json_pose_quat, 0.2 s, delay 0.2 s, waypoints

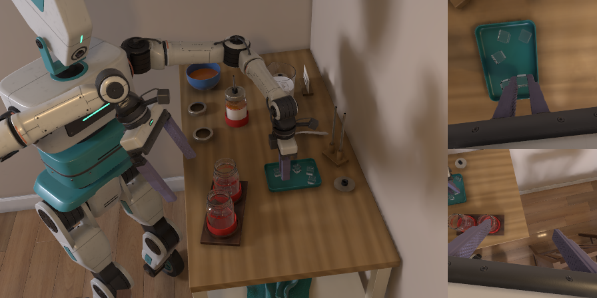R 518 -51 372, 38 18 -90, 43 -90 0, 128. L 525 353 48, 1 0 -100, 75 -66 0, 21. Base. Camera 1151 -548 1163, -52 53 -67, 76 64 -8
{"right": {"position": [0.518, -0.051, 0.372], "rotation": [0.048, -0.953, -0.213, -0.213], "gripper": 0.128}, "left": {"position": [0.525, 0.353, 0.048], "rotation": [0.001, 0.912, 0.410, 0.004], "gripper": 0.021}, "base": [0.000, 0.000, 0.000]}

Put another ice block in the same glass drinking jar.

{"right": {"rotation": [0.048, -0.953, -0.212, -0.211]}, "left": {"position": [0.493, 0.308, 0.120], "rotation": [0.001, 0.914, 0.405, 0.003], "gripper": 0.000}, "base": [-0.001, 0.000, 0.000]}
